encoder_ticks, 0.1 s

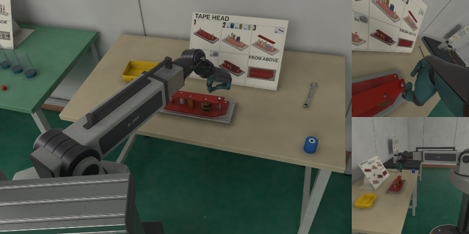R joints 39 86 74 -20 -56 37, 537 -438 134, 1 2 -100, 36 -93 -2, 5, tips 18 31 104, 18 65 105, 6 36 87, -9 31 78, -18 32 70. Torso joints 693. Base. Camera -508 -346 1058, 70 6 -71, -1 -100 -10
2487,3029,74,1820,1415,2472,5,18,31,104,18,65,105,6,36,87,-9,31,78,-18,32,70,693,0,0,2048

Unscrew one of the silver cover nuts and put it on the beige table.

2443,3024,99,1681,1278,2792,5,18,31,104,18,65,105,6,36,87,-9,31,78,-18,32,70,693,0,0,2048
